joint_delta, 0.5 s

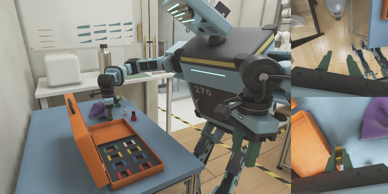R joints 92 70 -70 108 80 -88 58, 460 -399 850, 0 0 -100, -37 -93 0, 17. L joints 129 65 -88 121 100 -98 27, 421 302 998, 0 0 -100, -50 -87 0, 44. Torso joints 395. Base. Camera 832 462 1293, -55 -76 -34, -80 59 -3

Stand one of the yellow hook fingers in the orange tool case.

R584410526497535388540492 L499500499500499501500500 B500500500
